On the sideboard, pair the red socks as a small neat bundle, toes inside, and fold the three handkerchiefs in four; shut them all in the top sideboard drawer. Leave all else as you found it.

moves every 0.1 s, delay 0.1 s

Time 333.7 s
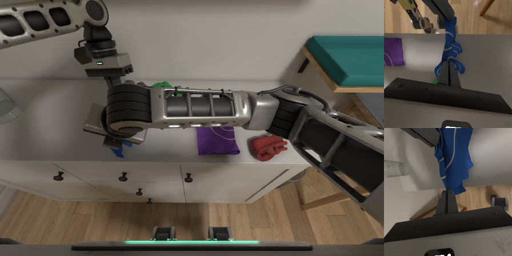C554 R449588306445578530582557501003e549560299 L450586333507593463403515520002e403527295 E500554

R512513497500503504500 L516513499499502502500
R519509497500501503500 L520508499500501502500
R522508497 L522507499500500502500
R522507498500499502500 L523506500500500502500
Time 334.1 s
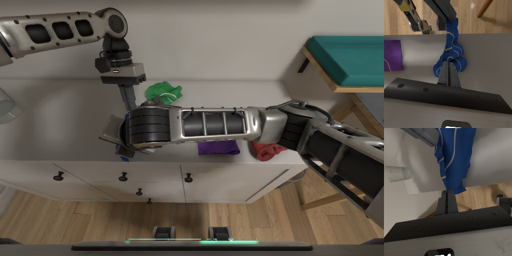C554 R454593305442574533578563497003e556566296 L457591332503592460404513523002e410528299 E500554

R522507497500499502500e527503496 L522506500500500502500
R523507497500500502500e527502495 L522506499500500502500
R522507498500500502500 L522506499500500502500
R522507498499499502500 L522507500500500502500
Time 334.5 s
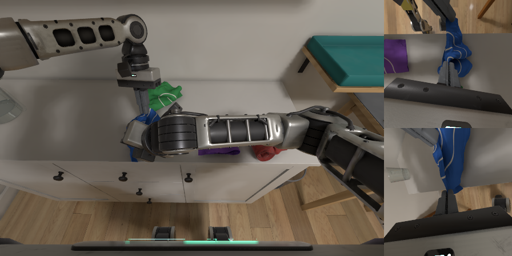C554 R463596304440572534576565497003e567568294 L466594331500591460403510523002e417530303 E500554

R522507497499499502500 L523507500500500502500
R522507497500499502500 L522506499
R521509497500500502500 L521508499501500501500
R520511497500500503500 L520511499502500502500
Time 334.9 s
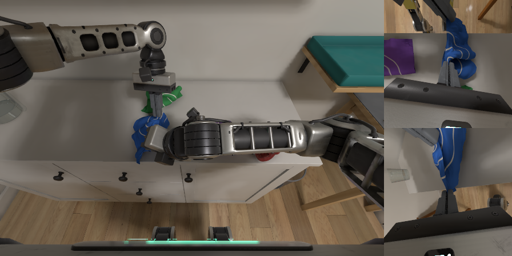C554 R473599303438571533574567497003e579570290 L476597331497591459403507523002e425533305 E500554

R519512497500499503500 L520512499502500502500e518503504
R519512497500499503500e525498487 L520512499502500502500e519502504
R519512497 L520512500
R520512497499500503500 L519512499502500501500
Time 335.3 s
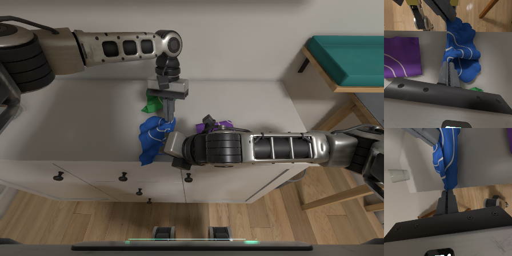C554 R481604303435568534571570498003e589570284 L484602330494592461403504524002e433534307 E500554

R520513497499499503500 L519512499502500501500
R520513496500499503500 L520511499502500502500
R519512497500500503500 L520512499502500502500
R518511497500500503500 L518512500
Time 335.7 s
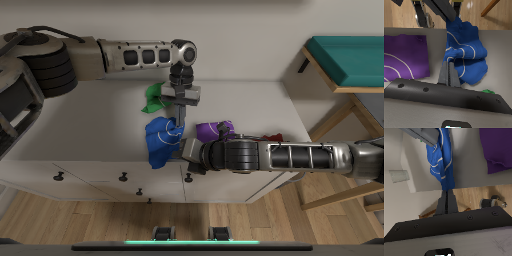C554 R490609302432565533569573498003e599570277 L493607329492592462403502524002e442538308 E500554

R511508498 L511507501
R504504498 L504502501501500500500
hold
hold
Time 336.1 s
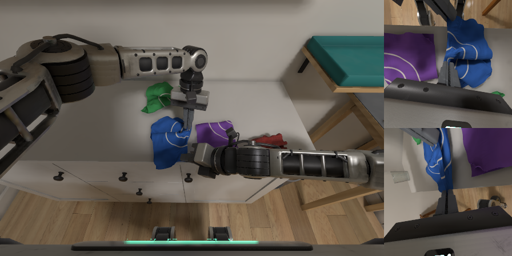C554 R495612301431563534567574498003e604569272 L498610328491593463403500524002e447540307 E500554

L499500501501500500518
L498499501
hold
hold
